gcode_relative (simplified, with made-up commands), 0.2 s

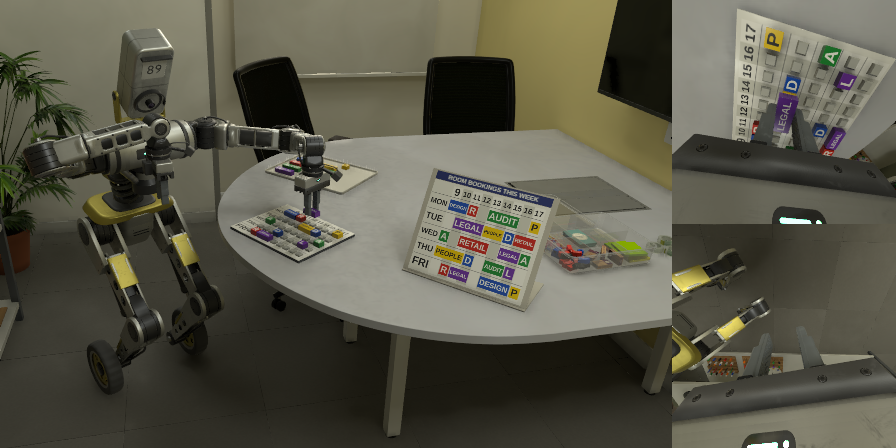R 329 -98 172, 0 0 -100, 97 -25 0, 35. L 519 299 87, -1 0 -100, 10 -100 -1, 23. Base. Camera 1829 -867 896, -64 63 -44, 68 73 4

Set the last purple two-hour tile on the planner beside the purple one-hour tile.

T2 G91 G1 X27.9 Y-30.9 Z-7.9 A-0.4 B0.0 C-0.4 S0.0
